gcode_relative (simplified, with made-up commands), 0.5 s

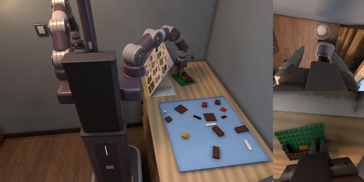R 442 -548 24, 0 0 -100, 95 30 0, 14. L 477 227 196, 0 0 -100, 0 -100 0, 94. Base. Camera -867 -187 886, 79 0 -62, -3 -100 -4

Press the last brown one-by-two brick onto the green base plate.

T1 G91 G1 X0.4 Y-0.5 Z4.1 A-0.2 B-0.1 C0.0 S29.5
T2 G91 G1 X0.6 Y-1.2 Z0.0
